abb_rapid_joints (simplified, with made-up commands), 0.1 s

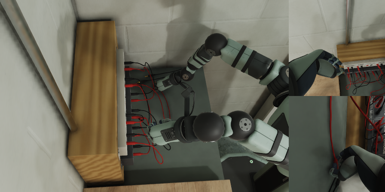R joints 105 34 -16 90 -34 32 -80, 527 -454 0, 32 -46 -83, 87 49 6, 3, tips 14 27 90, 15 49 91, 5 36 62, -8 34 55. L joints 153 -1 33 49 31 -63 29, 585 27 587, 4 -61 -79, -92 -33 20, 9, tips 13 -29 105, 18 -50 105, 3 -50 105, -10 -51 102. Torso joints 751. Base. Camera 639 380 1363, -2 -50 -87, -100 6 -1
T_ROB_R: MoveAbsJ [105.1,33.6,-15.6,89.7,-34.1,31.8,-79.8], v10, fine, tool0;
T_ROB_R: g_MoveTo 3.3;
T_ROB_R: Set_thumb [13.7,27.0,89.7];
T_ROB_R: Set_index [15.2,49.4,91.3];
T_ROB_R: Set_middle [5.5,36.2,62.1];
T_ROB_R: Set_ring [-8.2,33.7,55.4];
T_ROB_L: MoveAbsJ [153.4,-1.1,33.5,48.5,30.6,-62.7,28.6], v10, fine, tool0;
T_ROB_L: g_MoveTo 8.5;
T_ROB_L: Set_thumb [12.8,-28.7,104.5];
T_ROB_L: Set_index [17.7,-50.0,105.1];
T_ROB_L: Set_middle [3.5,-49.8,105.2];
T_ROB_L: Set_ring [-10.5,-50.6,102.3];
Set_torso [750.8];
Set_base [0.0,0.0,0.0];

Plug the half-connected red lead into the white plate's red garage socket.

T_ROB_R: MoveAbsJ [104.6,33.7,-15.4,89.4,-33.9,31.8,-79.7], v40, fine, tool0;
T_ROB_R: g_MoveTo 0.0;
T_ROB_R: Set_thumb [15.2,33.6,87.2];
T_ROB_R: Set_index [16.7,42.4,87.8];
T_ROB_R: Set_middle [5.5,36.2,59.1];
T_ROB_R: Set_ring [-8.2,33.7,52.4];
T_ROB_L: MoveAbsJ [153.3,-1.3,33.4,48.2,30.5,-62.9,28.6], v20, fine, tool0;
T_ROB_L: g_MoveTo 8.9;
T_ROB_L: Set_thumb [12.8,-28.4,104.6];
T_ROB_L: Set_index [17.6,-50.6,105.5];
T_ROB_L: Set_middle [3.5,-50.0,105.3];
T_ROB_L: Set_ring [-10.5,-51.2,102.3];
